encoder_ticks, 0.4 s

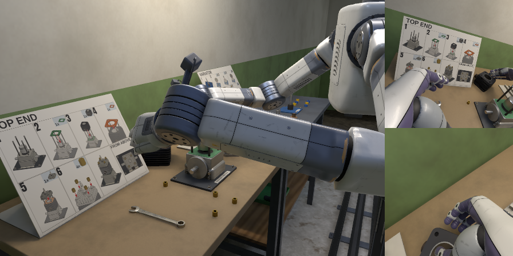R joints 46 18 -56 81 5 -71 135, 710 -80 101, 56 49 -66, 46 -85 -24, 40, tips 15 19 124, 21 74 125, 4 74 125, -13 75 122, -27 77 109. L joints -1 64 12 94 117 -65 6, 491 382 253, -7 -82 -57, -100 9 0, 96, tips 15 12 123, 21 -106 124, 4 -106 125, -13 -107 122, -28 -104 102. Torso joints 791. Base. Camera 269 975 469, 26 -92 -29, -96 -28 0
2570,2250,1414,2965,2109,1239,3583,40,15,19,124,21,74,125,4,74,125,-13,75,122,-27,77,109,2036,2781,2182,3119,3381,1309,2119,96,15,12,123,21,-106,124,4,-106,125,-13,-107,122,-28,-104,102,791,0,0,2048

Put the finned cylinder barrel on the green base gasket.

2553,2246,1397,2925,2090,1290,3602,40,15,19,124,21,74,125,4,75,125,-13,75,122,-27,77,109,2035,2780,2183,3119,3381,1309,2118,96,15,12,123,21,-106,124,4,-106,125,-13,-107,122,-28,-104,102,792,0,0,2048
